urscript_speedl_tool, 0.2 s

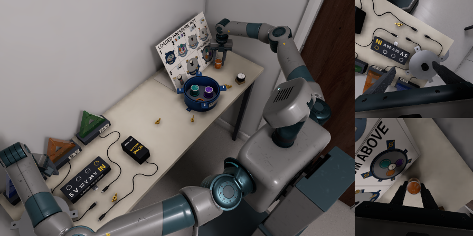R 244 1152 1288, 0 100 0, 100 0 -6, 43. L -491 980 400, 0 100 0, -8 0 -100, 128. Base. Camera 1189, -1 80 60, 100 1 0

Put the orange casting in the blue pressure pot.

speedl(in_tool([-0.097, -0.041, -0.148, -0.01, 0.00, 0.04]), a=5) # right
rq_move(188) # right
speedl(in_tool([0.000, 0.000, 0.000, 0.00, 0.00, 0.00]), a=5) # left
rq_move(0) # left
set_base([0.000, 0.000, 0.00])
